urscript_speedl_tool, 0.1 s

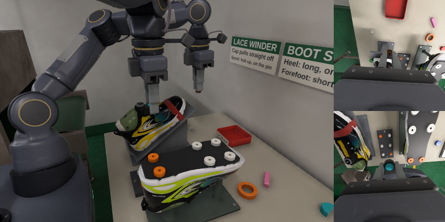R -40 189 433, 0 100 0, 33 0 -94, 31. L 101 209 632, 4 100 1, 33 0 -94, 13. Base. Camera 1247, -1 43 90, 100 2 0

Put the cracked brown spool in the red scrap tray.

speedl(in_tool([0.000, 0.000, 0.000, 0.00, 0.00, 0.00]), a=5) # right
rq_move(255) # right
speedl(in_tool([0.172, 0.012, 0.158, 0.00, 0.07, -0.01]), a=5) # left
rq_move(234) # left
set_base([0.000, 0.000, 0.00])
